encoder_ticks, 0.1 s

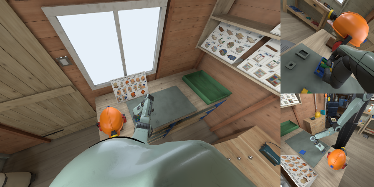R joints 48 27 53 29 -103 -123, 445 -275 49, -5 2 -100, 23 97 1, 1, tips 22 41 129, 25 69 131, 8 54 76, -14 52 67. Torso joints 787. Base. Head -36 52. Camera 91 -44 981, 50 -36 -78, -59 -81 0
2591,2352,2648,2381,876,652,1,22,41,129,25,69,131,8,54,76,-14,52,67,787,0,0,2048,1640,2636

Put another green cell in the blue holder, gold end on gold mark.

2591,2349,2648,2380,883,648,0,23,46,127,25,65,129,8,53,76,-14,52,67,787,0,0,2048,1642,2636
